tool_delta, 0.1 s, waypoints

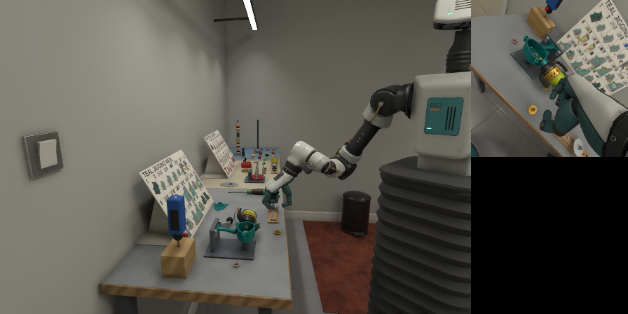R 147 398 931, 8 100 5, -99 8 -10, 14, tips 17 25 106, 17 66 107, 6 43 74, -10 40 66, -21 39 59. Base. Camera 1300, 0 21 98, 100 2 0

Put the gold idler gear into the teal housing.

R489491527497502512488t501511496i502489495m500500498r500500498l500501499 B500500500
